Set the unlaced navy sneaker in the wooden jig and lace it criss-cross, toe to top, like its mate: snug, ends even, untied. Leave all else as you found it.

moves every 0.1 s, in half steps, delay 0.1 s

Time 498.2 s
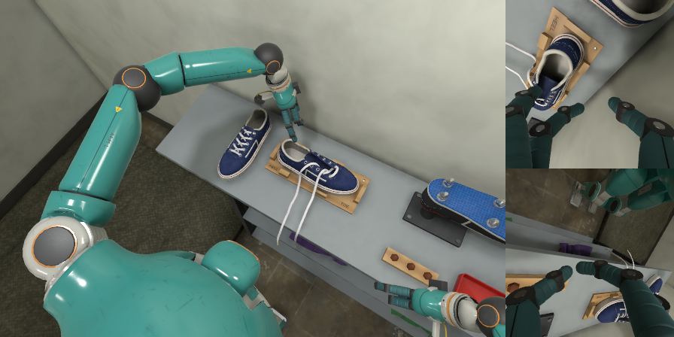C564 R565696255459589522411456510030t500468645i512492633m488537646e583608178 L514687377531595496500504600060t500534646i512428646m488485647e430615349

L500500500
hold
hold
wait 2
R489506502
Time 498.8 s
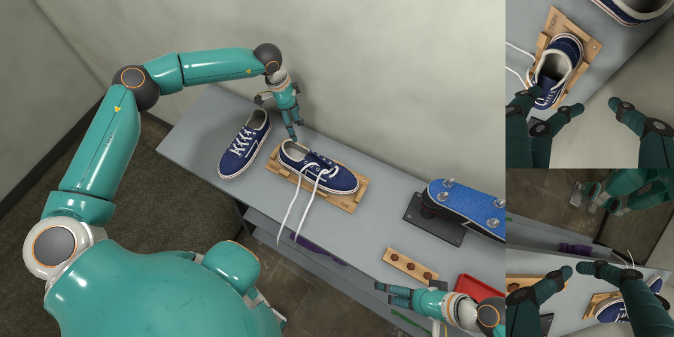C564 R565696255459589522411456510030t500468645i512492633m488537646e583608178 L514687377532595496500504600060t500534646i512428646m488485647e430615349

R478516507500502500500
R462530510502504499500
R446540516502504499500
R434550519502506499500e516524537
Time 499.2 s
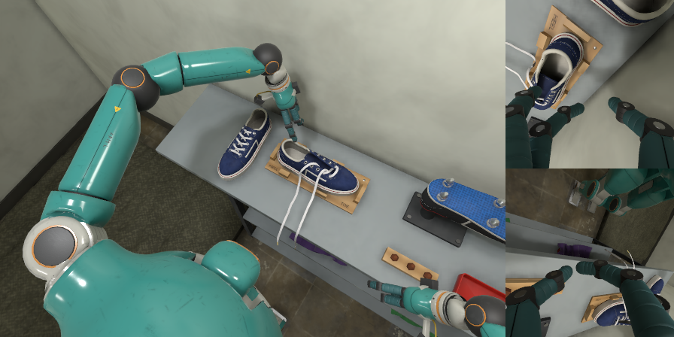C564 R559700257460589523411457512030t500468645i512492633m488537646e585611181 L514687377532595496500504600060t500534646i512428646m488485647e430615349

R426556521502506499500e519534545
R422558523502506499500e520544549
R421560522502508499500
R424558522505510497500
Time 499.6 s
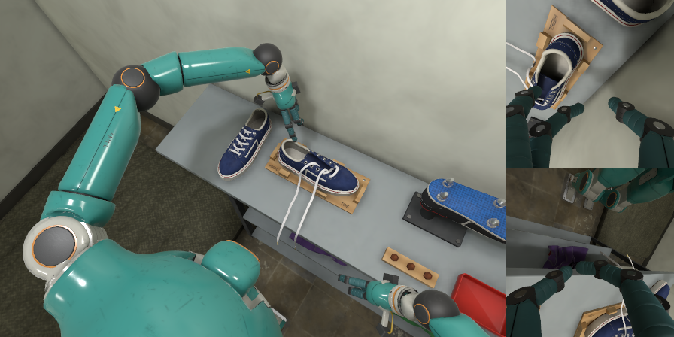C564 R543713262462589525411457515030t500468645i512492633m488537646e589620192 L514687377532595496500504600060t500534646i512428646m488485647e430615349

R427558520506510494500
R435554525510514489500e498600527
R443554527512518485500e488618510
R451554524517522482500e476624503
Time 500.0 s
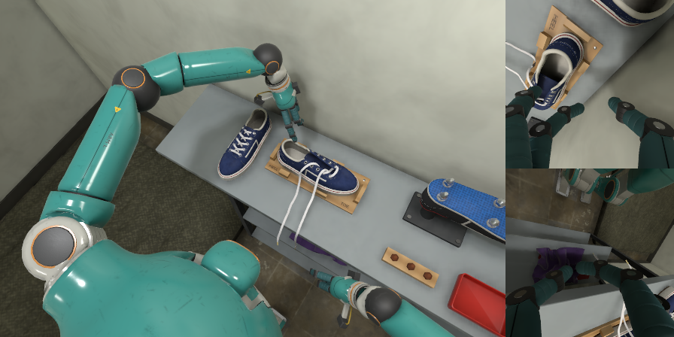C564 R528725267469589533410461521030t500468645i512492633m488537646e589641199 L514687378532595496500504600060t500534646i512428646m488485647e430615349

R456548528520522480500e465622501
R463540531523520483500e459612495
R471530533526516488500e458592486
R479518535529512493500e463570479
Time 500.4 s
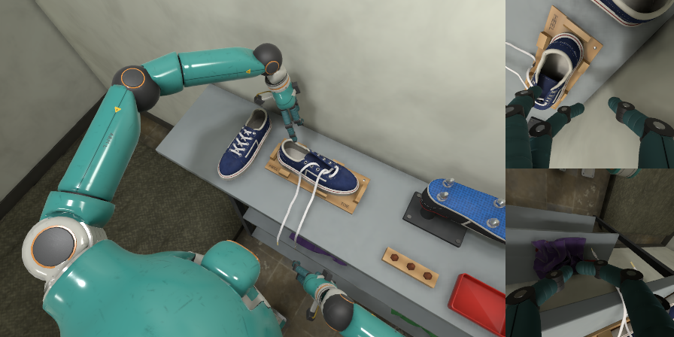C564 R519735274485586549410468528030t500468645i512492633m488537646e581664199 L514687377532595496500504600060t500534646i512428646m488485647e430615349

R485504536534508497500e466552472
R489498538536506501500e469542466
R489496538535502504500e467540467
R489494535533502503500e468538468
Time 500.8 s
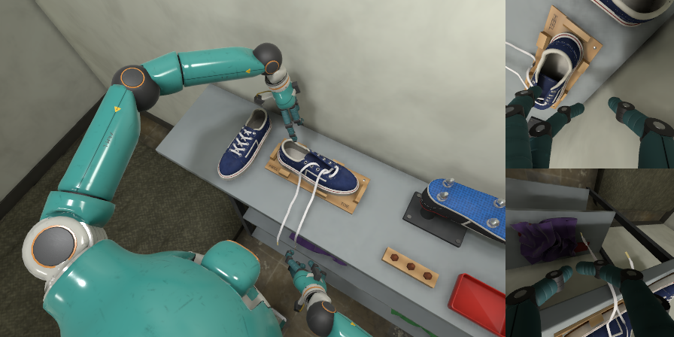C564 R516736282489572569411462525030t500468645i512492633m488537646e574674193 L514687377532595496500504600060t500534646i512428646m488485647e430615349

R491496530527502502500e468534473
R493496523520502502500
R497498514514500500500
R497500507
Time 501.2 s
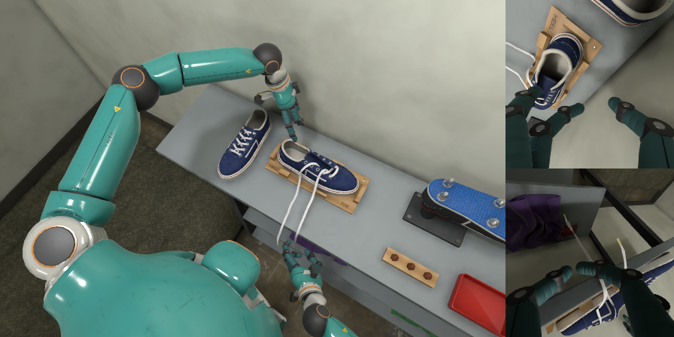C564 R514734288488559580411457519030t500468645i512492633m488537646e569679189 L514687378532595496500504600060t500534646i512428646m488485647e430615349

R498500501503500501500
hold
R500500500
hold
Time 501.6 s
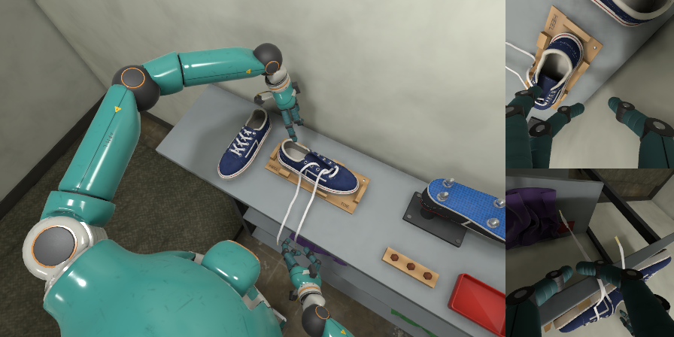C564 R513734289488556582412456517030t500468645i512492633m488537646e568680188 L514687377532595496500504600060t500534646i512428646m488485647e430615349

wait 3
R496500509
R491502520497500499500
R487502527
R484502531497500499500
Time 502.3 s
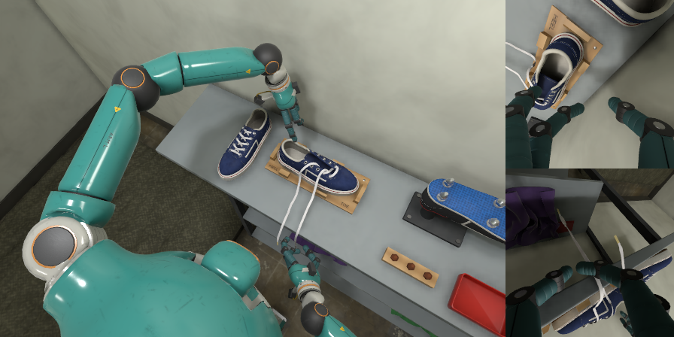C564 R512734291488557581412457517030t500468645i512492633m488537646e567682192 L514687377532595496500504600060t500534646i512428646m488485647e430615349

R486502530
R488502526
R491502520
R496502512
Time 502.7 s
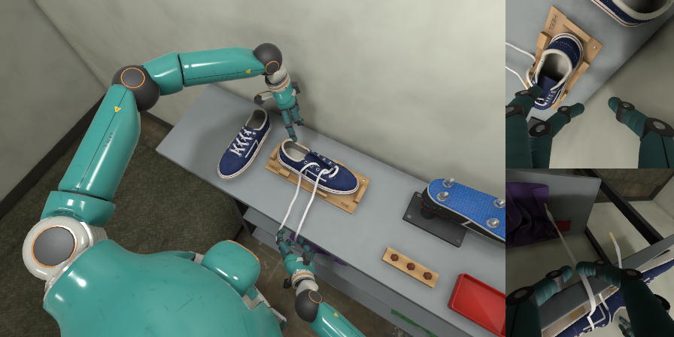C564 R509735298488557581411457518030t500468645i512492633m488537646e566685198 L514687377532595496500504600060t500534646i512428646m488485647e430615349

R497500507
hold
hold
hold
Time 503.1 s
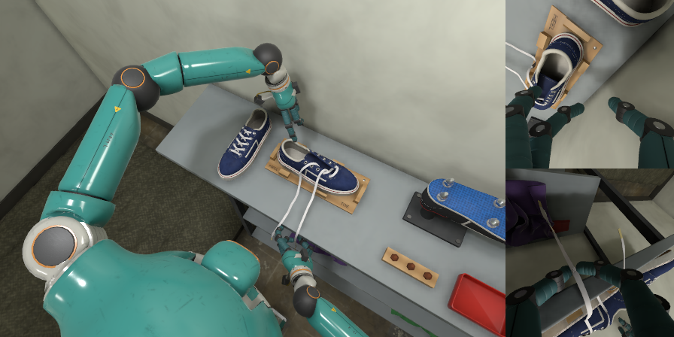C564 R509735299488558581411457518030t500468645i512492633m488537646e565685199 L514687377532595496500504600060t500534646i512428646m488485647e430615349

hold
hold
hold
hold
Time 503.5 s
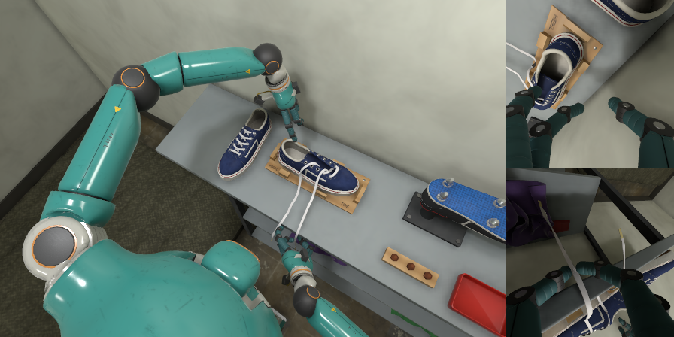C564 R509735299488558581411457518030t500468645i512492633m488537646e565685199 L514687377532595496500504600060t500534646i512428646m488485647e430615349

hold
hold
hold
R501500497
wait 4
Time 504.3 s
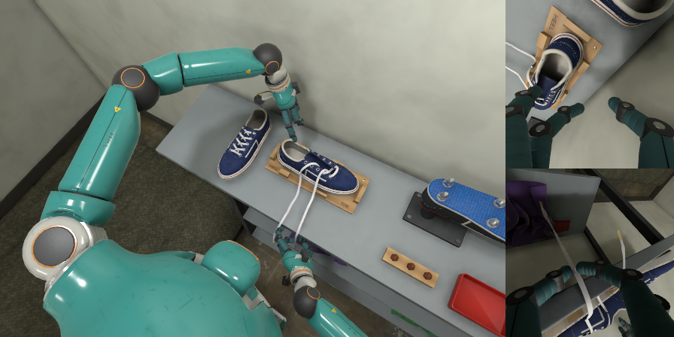C564 R509735298488558581411457518030t500468645i512492633m488537646e566685199 L514687377532595496500504600060t500534646i512428646m488485647e430615349

hold
Rt500504501
Rt500503501
hold
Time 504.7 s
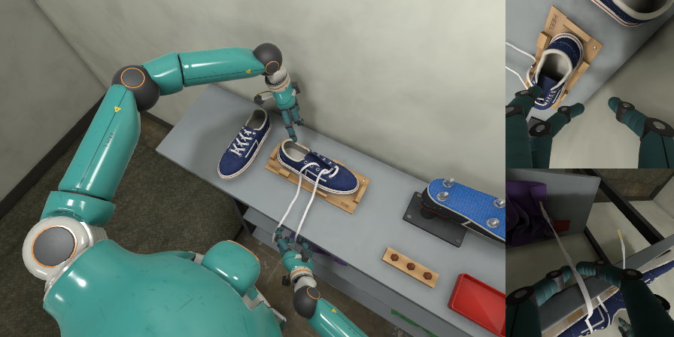C564 R509735298488558581411457518028t500469645i512492633m488537646e566685199 L514687377532595496500504600060t500534646i512428646m488485647e430615349

Rt500504501
Rt500505500
Rt500505500
Rt500506500
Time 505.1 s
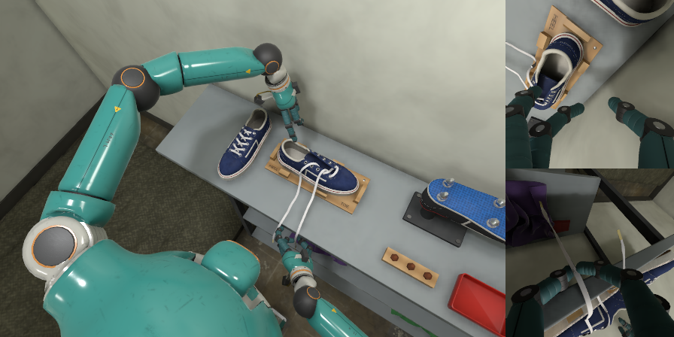C564 R509735298488558581411457518024t500474646i512492633m488537646e566685199 L514687377532595496500504600060t500534646i512428646m488485647e430615349

Rt500505500
Rt500506500
Rt500506499
hold
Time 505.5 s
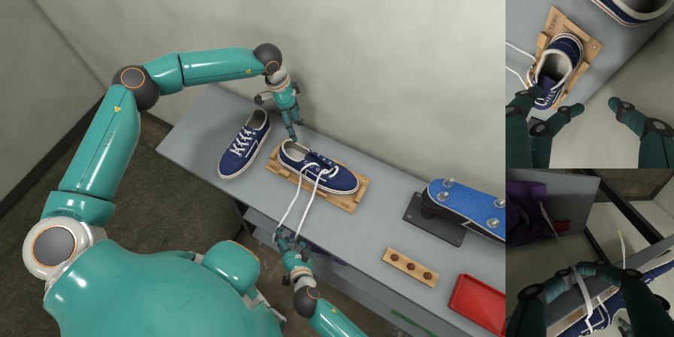C564 R509735299488558581411457518017t500480646i512492633m488537646e566685199 L514687377532595496500504600060t500534646i512428646m488485647e430615349

hold
hold
hold
R501500497
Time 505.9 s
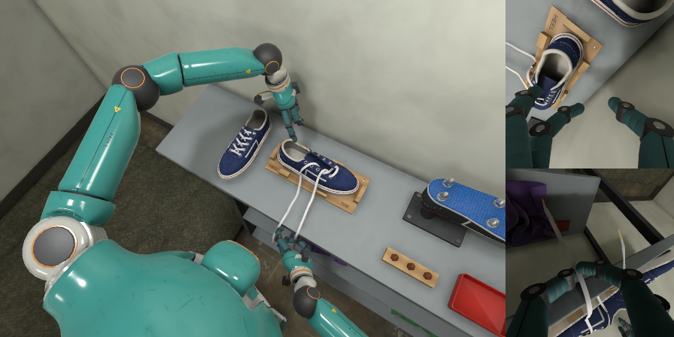C564 R509735298488558581411457518015t500483645i512492633m488537646e566685199 L514687377532595496500504600060t500534646i512428646m488485647e430615349

R504494491
R504488483
R504486481
R507488481
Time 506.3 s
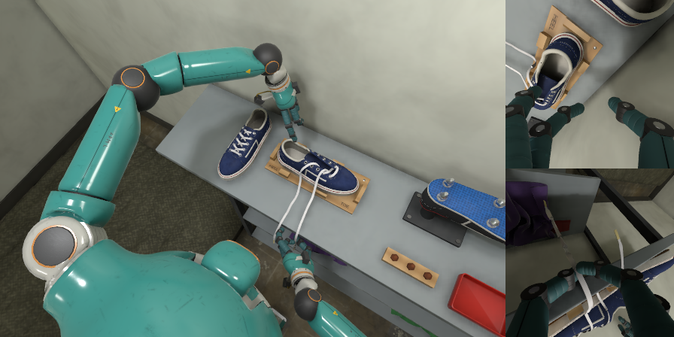C564 R509733296488558581411457517015t500483645i512492633m488537646e567683196 L514687377532595496500504600060t500534646i512428646m488485647e430615349

R504492488
hold
R500500500
hold
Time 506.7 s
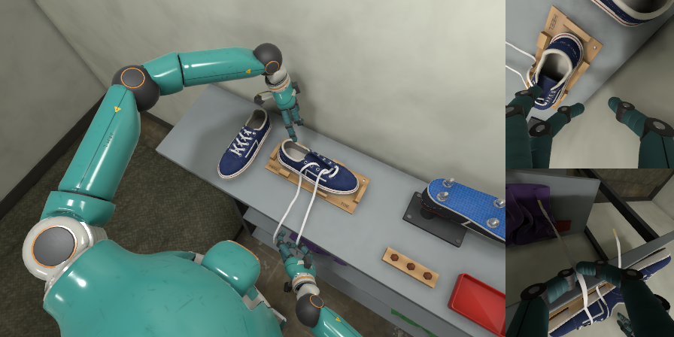C564 R510732294488558581411457518015t500483645i512492633m488537646e567682195 L514687377532595496500504600060t500534646i512428646m488485647e430615349

hold
hold
hold
hold
